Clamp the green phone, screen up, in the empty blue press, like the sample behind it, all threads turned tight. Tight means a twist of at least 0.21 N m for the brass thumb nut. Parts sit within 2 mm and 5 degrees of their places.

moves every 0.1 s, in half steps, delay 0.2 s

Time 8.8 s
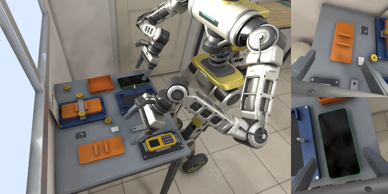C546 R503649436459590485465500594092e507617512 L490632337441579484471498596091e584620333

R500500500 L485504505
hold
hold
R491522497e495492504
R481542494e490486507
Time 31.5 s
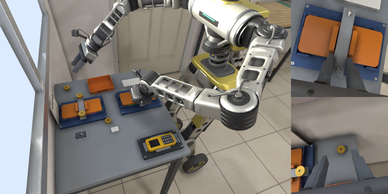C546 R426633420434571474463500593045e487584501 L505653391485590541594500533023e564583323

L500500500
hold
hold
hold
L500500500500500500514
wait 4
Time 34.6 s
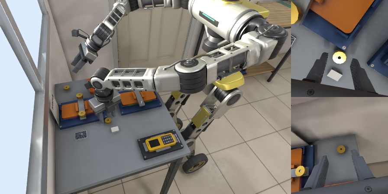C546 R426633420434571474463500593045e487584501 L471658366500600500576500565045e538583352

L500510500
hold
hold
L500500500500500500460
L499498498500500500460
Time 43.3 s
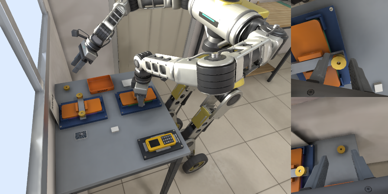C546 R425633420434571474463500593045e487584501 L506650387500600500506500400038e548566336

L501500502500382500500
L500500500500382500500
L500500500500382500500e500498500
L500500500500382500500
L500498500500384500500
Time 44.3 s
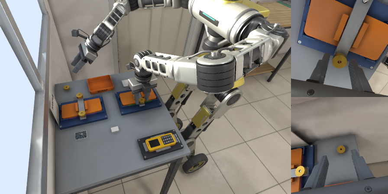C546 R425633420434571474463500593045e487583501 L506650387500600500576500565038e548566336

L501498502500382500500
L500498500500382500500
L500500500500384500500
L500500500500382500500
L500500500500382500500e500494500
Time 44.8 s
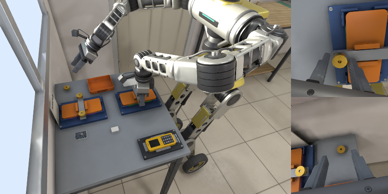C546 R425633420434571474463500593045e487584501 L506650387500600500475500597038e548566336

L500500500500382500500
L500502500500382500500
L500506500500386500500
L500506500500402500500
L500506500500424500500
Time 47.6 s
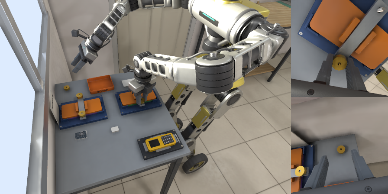C546 R426634420434571474463500593045e487584501 L506651388500600500587500549025e547566337

L502502499500618500500
L502502499500618500500e500500500
L500502500500618500500
L500502500500618500500
L500502500500618500500e500498500
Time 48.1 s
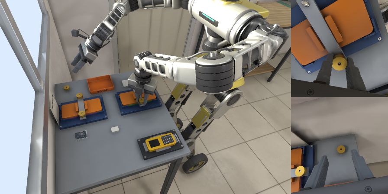C546 R425633420434571474463500593045e487584501 L506651388500600500583500444025e547566336

L500502500500618500500
L500502500500618500500
L500502500500616500500
L500502500500600500500
L500502500500576500500e500498500
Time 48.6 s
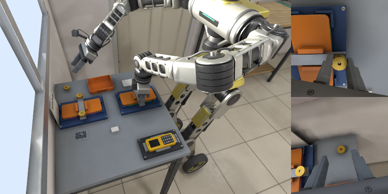C546 R425633420434571474463500593045e487584501 L506651388500600500486500401025e547567336

L500502500500544500500
L500502500500518500513
L500502500500506500500
hold
hold
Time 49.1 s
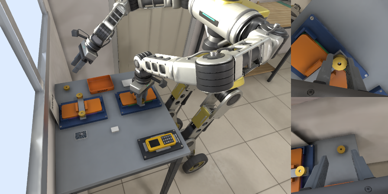C546 R425633420434571474463500593045e487584501 L506651387500600500441500419038e547566336

hold
hold
L500496500500464500500
L500492500500426500500
L500490500500402500500e503492497
L500492500500390500500e499490503
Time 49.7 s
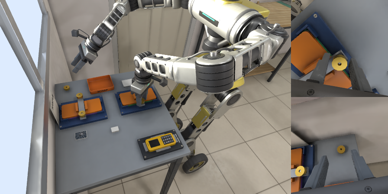C546 R425633420434571474463500593045e487584501 L506651388500600500465500406038e547566336

L500496500500384500500e500496500
L500498500500382500500
L500502500502382499500e500500500
L500502500500382500500
L500500500500382500500
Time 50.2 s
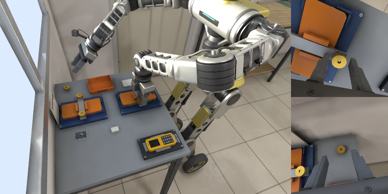C546 R425633420434571474463500593045e487584501 L506650388500600500566500425038e547565336

L500498500500382500500
L500500500500382500500e500498500
L500500500500382500500
L500500500500382500500
L500500500500382500500e499494503
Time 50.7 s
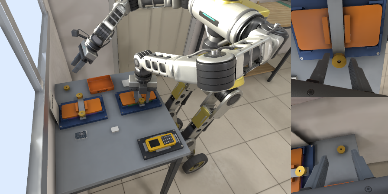C546 R425633420434571474463500593045e487583501 L506649388500600500597500526038e547565336

L500500500500382500500
L500498500500382500500
L500498500500382500500
L500500500500384500500
L500500500500384500500
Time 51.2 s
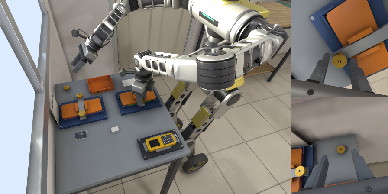C546 R425633420434571474463500593045e487584501 L506649387500600500519500598038e548565336

L500500500500382500500e499492503
L500500500500382500500
L500500500500382500500
L500504500499382498500
L500506500499386498500
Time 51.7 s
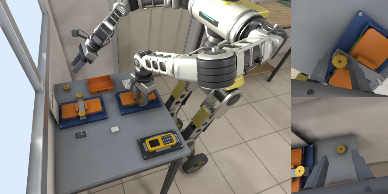C546 R425633420434571474463500593045e487584501 L506649387500600500421500561038e547564336

L500508500500402500500
L500508500500424500500e500498500
L500504500500454500500
L500502500500482500462
L500502500500496500500
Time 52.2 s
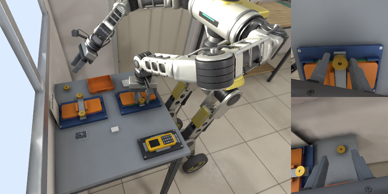C546 R425633420434571474463500593045e487584501 L506651387500600500401500486038e547564337

hold
hold
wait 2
L500500500500536500500
L500500500500572500500
L500500500500596500500
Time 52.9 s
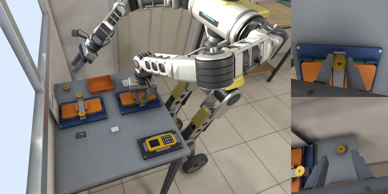C546 R425633420434571474463500593045e487584501 L506651387500600500400500495025e547565337

L502500499500610500500
L502500499500618500500e500496500
L502500499500618500500
L502500499500618500500
L502500499500618500500
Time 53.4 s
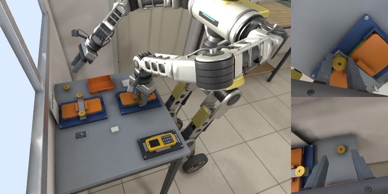C546 R425633420434571474463500593045e487583501 L506651387500600500443500582025e547565337

L502500499500618500500
L502500499500618500500e500500500
L502500499500618500500
L502500499500618500500
L502500499500618500500e499496503
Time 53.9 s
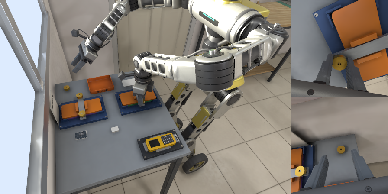C546 R425633420434571474463500593045e487583501 L506651388500600500548500588025e547566337

L502500499500618500500
L502500499500618500500
L502500499500618500500
L502500499500618500500
L502500499500618500500e500498500
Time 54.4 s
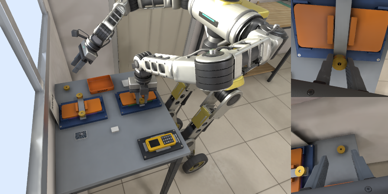C546 R425633420434571474463500593045e487584501 L506651388500600500600500496025e547566337

L500500500500618500500
L500500500500618500500
L500500500500618500500
L500500500500618500500e500496500
L500500500500618500500
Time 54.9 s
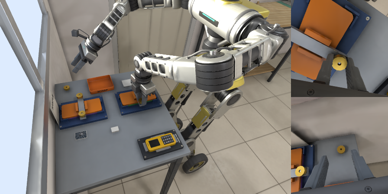C546 R425633420434571474463500593045e487584501 L506651388500600500540500408025e547566337

L500500500500614500500
L500500500500598500500
L500500500500576500500
L500500500500546500500
L500500500500518500513
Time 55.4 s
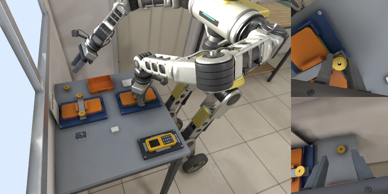C546 R425633420434571474463500593045e487584501 L506651387500600500449500414025e547566336

L500500500500504500500
hold
hold
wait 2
L500496500500464500500
L500492500500428500500e499490503
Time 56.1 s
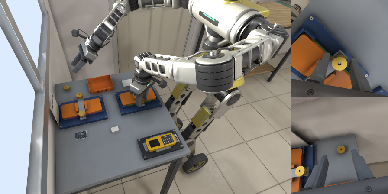C546 R425633420434571474463500593045e487583501 L506651387500600500442500419038e547566336

L500492500500404500500e499490503
L500494500500390500500e499494503
L500496500500382500500
L500498500500382500500
L500498500500382500500
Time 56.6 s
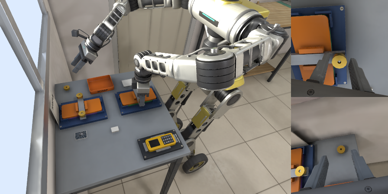C546 R425633420434571474463500593045e487584501 L506650387500600500528500404038e547564337

L500500500500382500500e500496500
L500500500500382500500
L500500500500382500500
L500500500500382500500
L500500500501382502500e499494503
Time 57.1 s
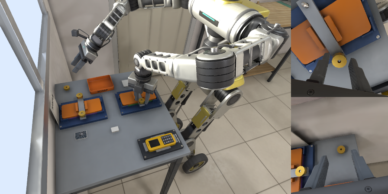C546 R425633420434571474463500593045e487584501 L506650388500600500598500482038e547564337

L500500500501382502500
L500500500500384500500
L500500500500382500500
L500500500500382500500
L500500500500382500500e499494503
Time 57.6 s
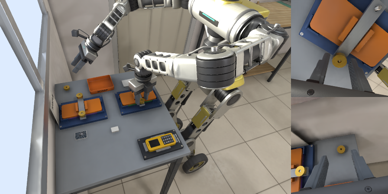C546 R425633420434571474463500593045e487584501 L506650387500600500560500580038e547564337

L500500500500382500500
L500498500500382500500
L500498500500382500500
L500500500500382500500e499494503
L500502500500382500500
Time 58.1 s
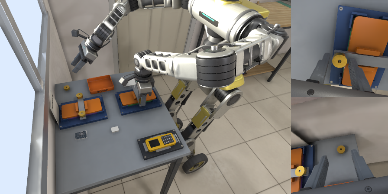C546 R425633420434571474463500593045e487584501 L506649387500600500454500589038e547563337

L500502500500384500500
L500506500500386500500
L500508500500402500500e496498506
L501508502500424500500
L500504500500454500500
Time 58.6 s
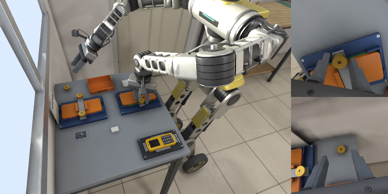C546 R425633420434571474463500593045e487584501 L506651387500600500400500505038e547562338

L500502500500482500462
L500500500500496500500
hold
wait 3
L500500500500536500500
L500500500500574500500
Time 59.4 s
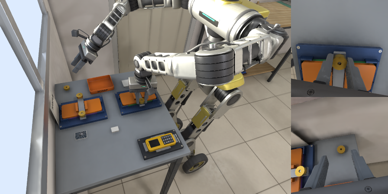C546 R425633420434571474463500593045e487584501 L506651387500600500401500484025e546562338

L500500500500598500500
L502500499500610500500
L502500499500616500500
L502500499500618500500e500500500
L502502499500618500500
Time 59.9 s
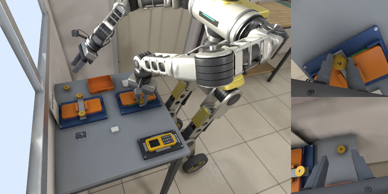C546 R425633420434571474463500593045e487584501 L506651387500600500419500559025e547564337

L502502499500618500500
L502502499500618500500
L502502499500618500500e500500500
L502502499500618500500
L502502499500618500500
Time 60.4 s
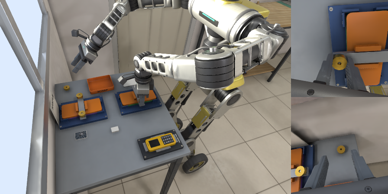C546 R425633420434571474463500593045e487584501 L506651388500600500517500599025e547564337

L502502499500618500500
L502502499500618500500e500498500
L502502499500618500500
L502502499500618500500
L502502499500618500500
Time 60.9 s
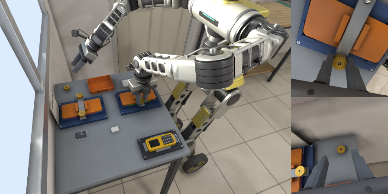C546 R425633420434571474463500593045e487583501 L506651388500600500596500528025e547564337

L502502499500618500500
L500502500500618500500e500500500
L500502500500618500500
L500502500500618500500
L500502500500618500500
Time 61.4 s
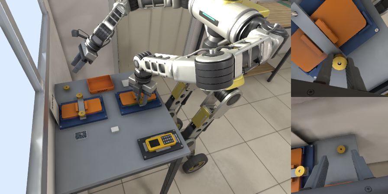C546 R426633420434571474463500593045e487583501 L506651388500600500568500427025e547565337

L500502500500618500500e499496503
L500502500500614500500
L500502500500598500500
L500502500500576500500
L500502500500546500500
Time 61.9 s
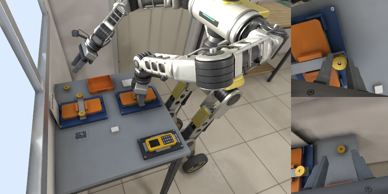C546 R425633420434571474463500593045e487584501 L506651388500600500467500405025e547565337

L500502500500520500513
hold
hold
hold
hold
